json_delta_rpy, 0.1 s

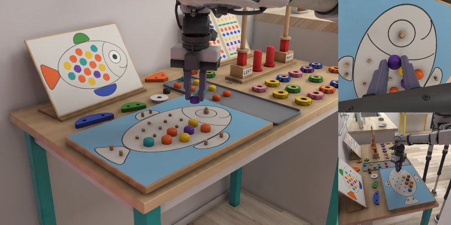R 615 -18 848, 0 -1 -100, -99 -17 0, 23. Base. Camera 254 837 1200, 41 -82 -40, -89 -45 -1

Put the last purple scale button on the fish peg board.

{"arm": {"position": {"x": 6.7, "y": 26.4, "z": 0.2}, "grip": 0.00}}
